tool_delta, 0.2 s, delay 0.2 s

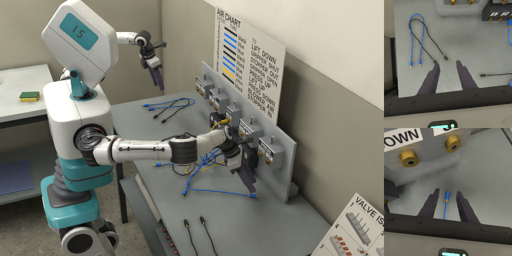R 247 1096 1355, 50 86 -8, -15 0 -99, 46. L -155 931 1913, 24 96 14, 51 0 -86, 45. Base. Camera 2010, 0 52 85, 100 -1 0

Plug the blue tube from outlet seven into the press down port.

R496500508500500500476 L500500500 B500500500
